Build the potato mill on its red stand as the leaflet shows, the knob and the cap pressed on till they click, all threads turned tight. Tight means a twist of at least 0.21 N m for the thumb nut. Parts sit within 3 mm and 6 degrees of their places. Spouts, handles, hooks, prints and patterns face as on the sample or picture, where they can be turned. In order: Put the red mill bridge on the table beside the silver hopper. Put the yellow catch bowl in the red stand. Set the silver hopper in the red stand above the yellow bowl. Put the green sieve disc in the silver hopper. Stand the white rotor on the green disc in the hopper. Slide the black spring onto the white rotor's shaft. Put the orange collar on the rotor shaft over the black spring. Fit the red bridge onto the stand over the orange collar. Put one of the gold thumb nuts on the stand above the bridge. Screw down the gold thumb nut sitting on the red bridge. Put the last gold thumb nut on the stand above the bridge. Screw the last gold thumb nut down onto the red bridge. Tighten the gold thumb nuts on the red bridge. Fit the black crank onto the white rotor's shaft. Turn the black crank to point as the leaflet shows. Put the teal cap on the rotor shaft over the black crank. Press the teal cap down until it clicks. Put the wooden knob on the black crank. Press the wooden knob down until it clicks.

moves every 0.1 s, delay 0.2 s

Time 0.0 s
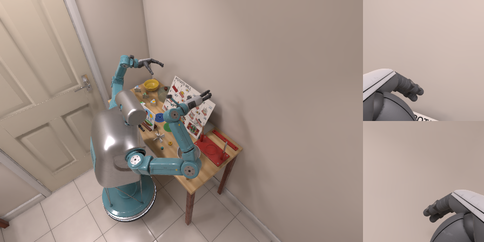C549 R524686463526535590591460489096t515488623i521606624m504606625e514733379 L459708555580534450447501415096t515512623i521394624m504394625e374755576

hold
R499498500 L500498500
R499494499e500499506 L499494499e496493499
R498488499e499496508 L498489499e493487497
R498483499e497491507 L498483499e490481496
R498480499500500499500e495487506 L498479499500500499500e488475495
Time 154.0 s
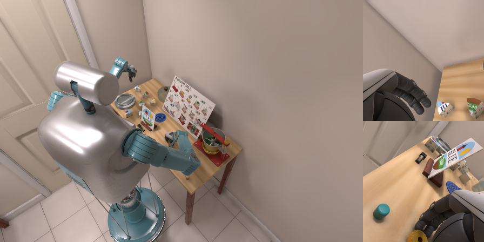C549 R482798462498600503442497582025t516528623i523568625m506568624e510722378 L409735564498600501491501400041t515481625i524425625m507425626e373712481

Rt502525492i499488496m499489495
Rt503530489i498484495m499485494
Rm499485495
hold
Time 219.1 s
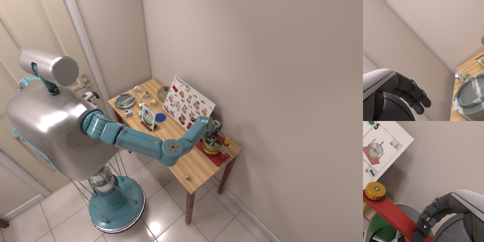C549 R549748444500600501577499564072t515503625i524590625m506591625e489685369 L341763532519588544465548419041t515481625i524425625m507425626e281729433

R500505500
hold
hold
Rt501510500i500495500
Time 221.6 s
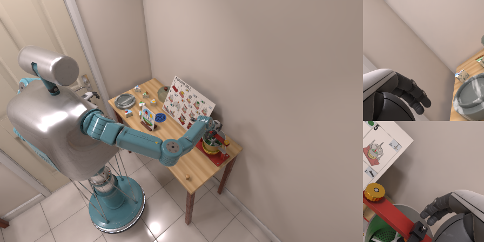C549 R549746444501600501577499564085t515497624i524597625m506596625e489684369 L341763532519588544465548419041t515481625i524425625m507425626e281729433

R498490512511501486500
R498498512511500487500
R498505510509500489500
R500512502505500494500
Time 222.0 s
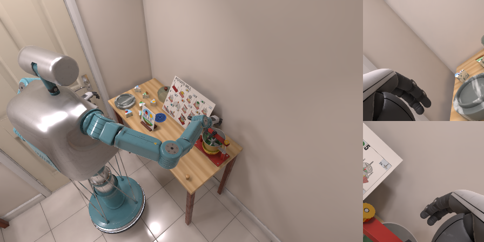C549 R549739449516598513575479562085t515497624i524597625m506596625e489682364 L341763532519588544465548419041t515481625i524425625m507425626e281729433

R504514492
R510509485
R514503482
R518500483
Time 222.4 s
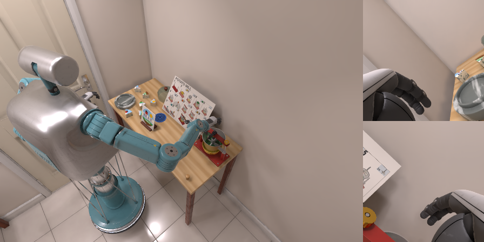C549 R549743450526594521572466560085t515497624i524597625m506596625e487685363 L341763532519588544465548419041t515481625i524425625m507425626e281729433

R521500486
R523500491
R524501495
R524501500
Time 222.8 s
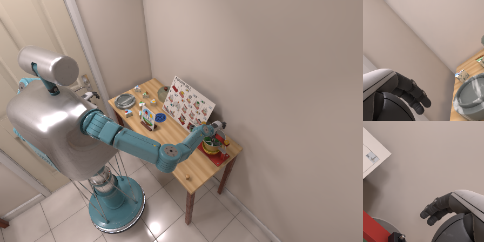C549 R557743443526594521572467560085t515497624i524597625m506596625e488683362 L341763532519588544465548419041t515481625i524425625m507425626e281729433

R523500504
R520499508
R516499509
R511500507
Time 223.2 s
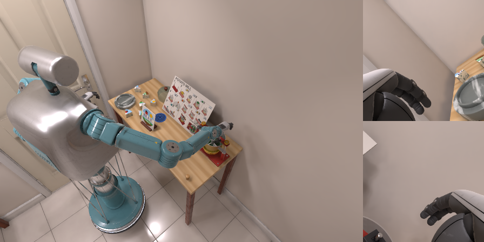C549 R567744442526594521573467560085t515497624i524597625m506596625e489684368 L341763532519588544465548419041t515481625i524425625m507425626e281729433

R506500504500499499500
hold
R499499499500500500500
R498498498t500501500
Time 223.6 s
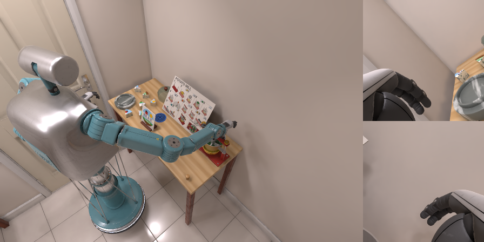C549 R572743445526594522572466561085t515496624i524597625m506596625e490686375 L341763532519588544465548419041t515481625i524425625m507425626e281729433

R498497498
hold
hold
Rt500499500
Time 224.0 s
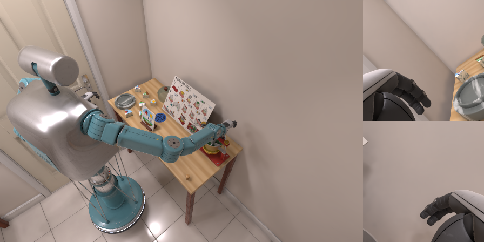C549 R571742445526594521572466561084t515497624i524597625m506596625e490685374 L341763532519588544465548419041t515481625i524425625m507425626e281729433

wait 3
Re498508500
Re496513499
Re495515500
Re494515501
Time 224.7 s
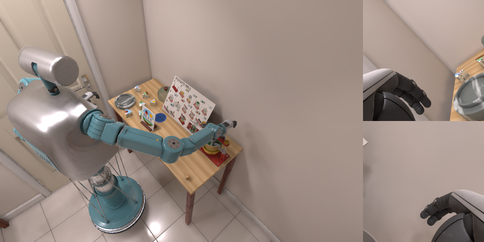C549 R571742445526594522572466560085t515496624i524597625m506596625e490686374 L341763532519588544465548419041t515481625i524425625m507425626e281729433

R500500499e494515501
Re494516503
Re493518505
Re492518507
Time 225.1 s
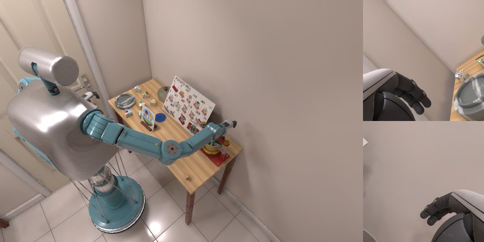C549 R571742445526594522572466561085t515496624i524597625m506596625e487693374 L341763532519588544465548419041t515481625i524425625m507425626e281729433

R500501500e492518508
Re492518510
Re491518512
Re491516514
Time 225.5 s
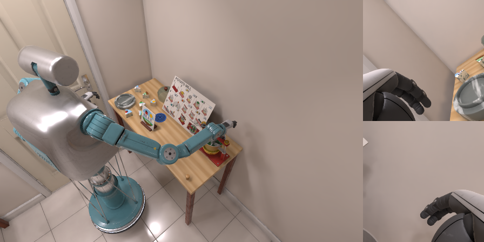C549 R571742445526594522572466561085t515496624i524597625m506596625e484701377 L341763532519588544465548419041t515481625i524425625m507425626e281729433

Re491515516
Re491514518
R500500500e491513520
Re491511521
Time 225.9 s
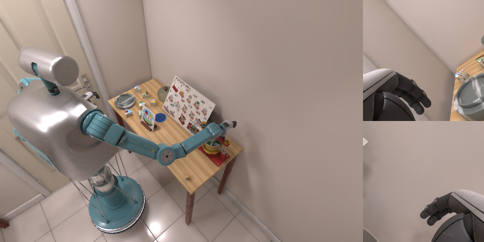C549 R571742445526594522572466561085t515496624i524597625m506596625e480708383 L341763532519588544465548419041t515481625i524425625m507425626e281729433

R500501500e494507516
hold
R500500500500500500500
hold
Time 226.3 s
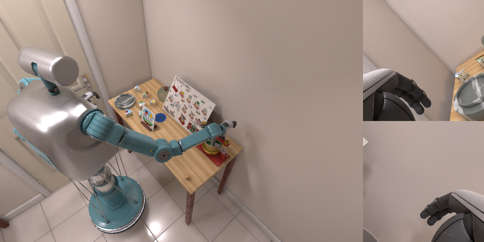C549 R571742445526594522572466560085t515496624i524597625m506596625e477712390 L341763532519588544465548419041t515481625i524425625m507425626e281729433

hold
R498493500t500503500i500497500m500498500
R493488500t500508500i500491500m500492500
R481490501499500501500t500512500i500487500m500488500
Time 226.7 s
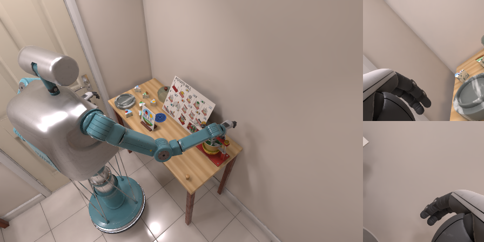C549 R571742445526594522572466561085t515496624i524597625m506596625e477712391 L341763532519588544465548419041t515481625i524425625m507425626e281729433

R467495502498499503500t500512500i500487500m500488500
R457498503498499503500t500512500i500487500m500488500
R452499504497499503500t500511500i500488500m500488500
R450500504497499504500t500510500i500493500m500489500
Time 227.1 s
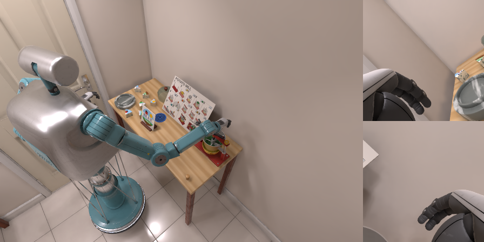C549 R561738445524595520572469562060t515509624i524583625m506584625e473717387 L341763532519588544465548419041t515481625i524425625m507425626e281729433

R449502504497499504500t500508500i500495500m500495500e475519492
R449506504497498504500t500502500i500497500m500496500e473519494
R450509504497498504500t500503500
R451514504497498504500
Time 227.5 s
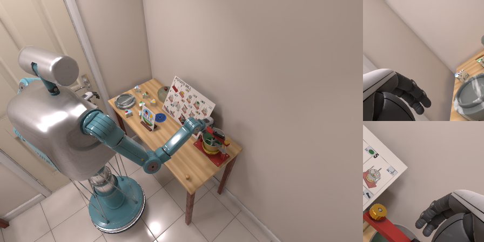C549 R539739447520597516573475564038t515520624i524573625m506573625e462726382 L341763532519588544465548419041t515481625i524425625m507425626e281729433

R452518504497499503500t500507499i499497500m500496499
R454522504498499503500t500501500i500499500m500499500
R456525504498498504500m500501500
R459529503497498503500i500501500
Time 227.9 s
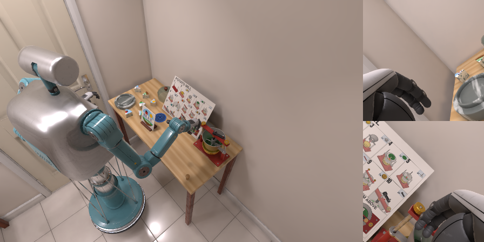C549 R518745448515598513573480566031t515524624i524570625m506570625e450733379 L341763532519588544465548419041t515481625i524425625m507425626e281729433

R461532503497499503500
R462533503497499503500e473504489
R463534503498499503500e479501485
R464535503498499503500e484500483
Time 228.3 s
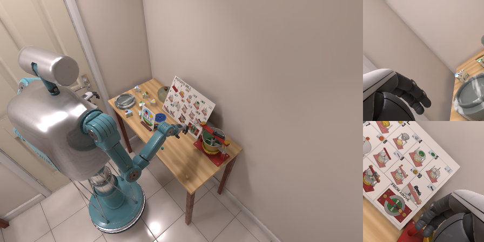C549 R499758450510599509572486568034t515522624i524571625m506571625e436737376 L341763532519588544465548419041t515481625i524425625m507425626e281729433

R464536503498499503500e487499484
R464536503498499502500e491497484
R465535502497499502500e489498489
R469530502498499502500e492499493
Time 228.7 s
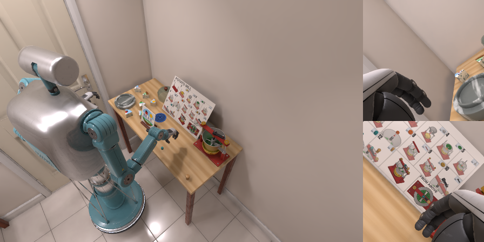C549 R483774451506600506572491569034t515522624i524571625m506571625e428738369 L341763532519588544465548419041t515481625i524425625m507425626e281729433

R474525502499499502500e494499495
R482519501499499502500
R488511501
R494505501
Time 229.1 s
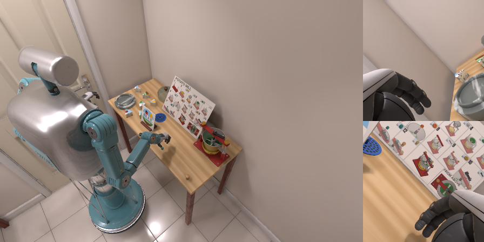C549 R471786451503600503571495571034t515522624i524571625m506571625e424737365 L341763532519588544465548419041t515481625i524425625m507425626e281729433

R498502500
hold
hold
hold
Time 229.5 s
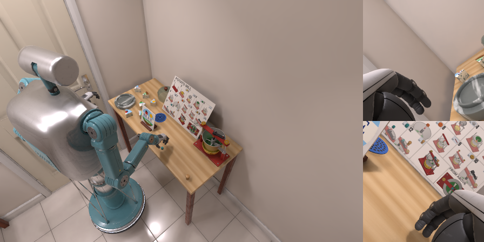C549 R468788452503600503571496571034t515522624i524571625m506571625e422737365 L341763532519588544465548419041t515481625i524425625m507425626e281729433

R501505501e504500501
R501511502499500500500e508500501
R501517502e510499501
R500519501e506500501
R500516500
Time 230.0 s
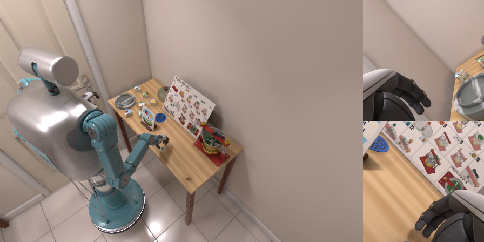C549 R468791452503600502571496571034t515522624i524571625m506571625e424737366 L341763532519588544465548419041t515481625i524425625m507425626e281729433

R500511500
R500505500
R500502500
hold
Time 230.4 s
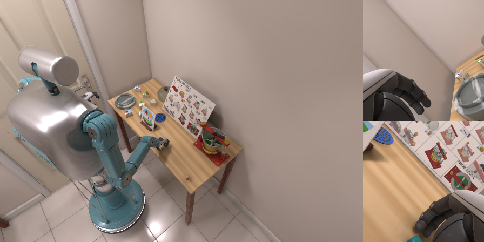C549 R469797452503600502571497571034t515522624i524571625m506571625e425737366 L341763532519588544465548419041t515481625i524425625m507425626e281729433

hold
Rt500503500i500498500m500497500
Rt500509500i500492500m500492500
Rt500502500i500499500m500499500
Rt501507498i500497499m500497499
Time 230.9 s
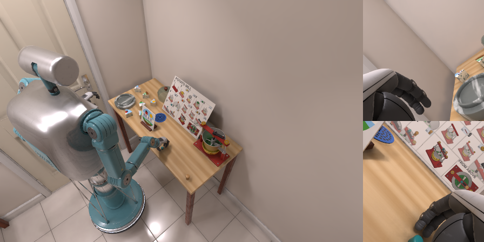C549 R469798452503600502571497571031t515524624i524570625m506570625e425737367 L341763532519588544465548419041t515481625i524425625m507425626e281729433

Rt500503500i500497500m500496500
Rm500496500
Rm500496501
Rt500499500i500499500m500499500
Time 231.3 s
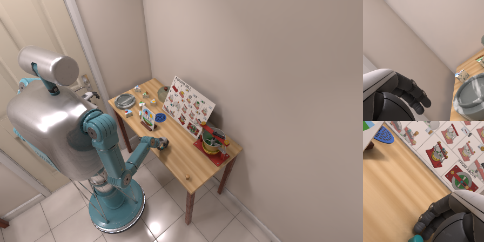C549 R469798452503600502571497571020t515530624i524565625m506565625e425737367 L341763532519588544465548419041t515481625i524425625m507425626e281729433

Rt500506498i500497499m500496499
Rt500502500i500498500m500498500
Rt500503500m500498500
Rt501507498i499497499m500497499
Rt501513496i499494498m500494497
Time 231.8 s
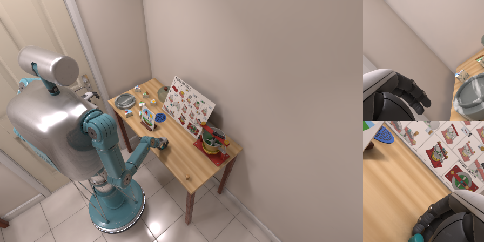C549 R469798452503600502571497571013t515533624i524562625m506561625e425737367 L341763532519588544465548419041t515481625i524425625m507425626e281729433

Rt501513496i499494498
Rt501512496i499493498m500494497
hold
Ri499492498
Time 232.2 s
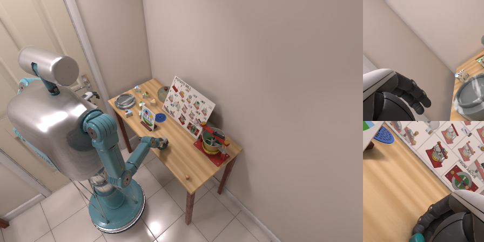C549 R469798452503600502571497571010t515535623i524561625m506560624e425737367 L341763532519588544465548419041t515481625i524425625m507425626e281729433

hold
Rm499494498
R500499500
R501493500
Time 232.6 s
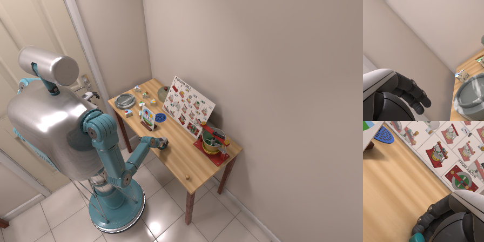C549 R469798452503600502571497571010t515535623i524561625m507559624e425737367 L341763532519588544465548419041t515481625i524425625m507425626e281729433

R503486500501501500500
R511480499503501497500
R522475498506502494500t501510497i499494498m500496499
R532471497509503491500
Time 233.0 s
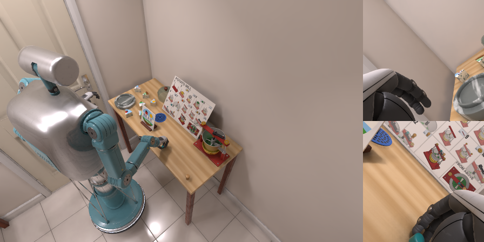C549 R469795453503600503571496570009t515535623i524561625m506559624e425737366 L341763532519588544465548419041t515481625i524425625m507425626e281729433

R539469496511503488500t501509497
R542469496511504487500i499495498m500496498
R541469496511504487500t500507498m500497499
R542468497510504488500i499496499
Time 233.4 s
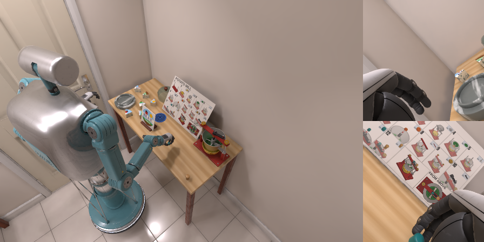C549 R482783452516598515572478566009t515535623i524561625m506559625e428735362 L341763532519588544465548419041t515481625i524425625m507425626e281729433

R542468497509504489500
R543469498506504492500t501508498i499495499
R543469498503504496500
R544468499500504501500t501506498i499496498e544487502
